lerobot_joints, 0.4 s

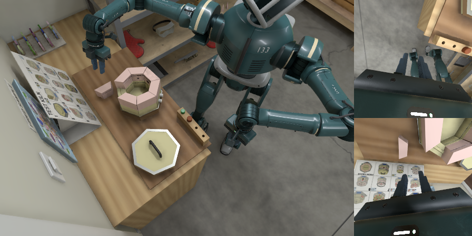R joints 71 91 -57 95 -90 89 8, 409 -540 1052, 26 -2 -96, 6 100 0, 29. L joints 107 36 -104 113 -79 81 -126, 400 113 992, 1 0 -100, -36 -93 0, 27. Torso joints 396. Base. Camera 831 69 1872, -41 -21 -89, -48 88 2
{"right_j1.pos": 71.4, "right_j2.pos": 91.2, "right_j3.pos": -56.9, "right_j4.pos": 95.3, "right_j5.pos": -90.5, "right_j6.pos": 89.3, "right_j7.pos": 7.7, "right_grip.pos": 27, "left_j1.pos": 106.9, "left_j2.pos": 35.9, "left_j3.pos": -104.0, "left_j4.pos": 113.3, "left_j5.pos": -79.3, "left_j6.pos": 81.1, "left_j7.pos": -125.8, "left_grip.pos": 24, "t1.pos": 395.5, "forward.pos": 0.0, "left.pos": 0.0, "turn_left.pos": 0.0}

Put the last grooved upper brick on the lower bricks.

{"right_j1.pos": 72.0, "right_j2.pos": 88.7, "right_j3.pos": -56.0, "right_j4.pos": 91.7, "right_j5.pos": -92.1, "right_j6.pos": 94.6, "right_j7.pos": 11.0, "right_grip.pos": 50, "left_j1.pos": 106.9, "left_j2.pos": 35.8, "left_j3.pos": -104.0, "left_j4.pos": 113.3, "left_j5.pos": -79.2, "left_j6.pos": 81.1, "left_j7.pos": -125.8, "left_grip.pos": 24, "t1.pos": 395.5, "forward.pos": 0.1, "left.pos": -0.1, "turn_left.pos": 0.0}
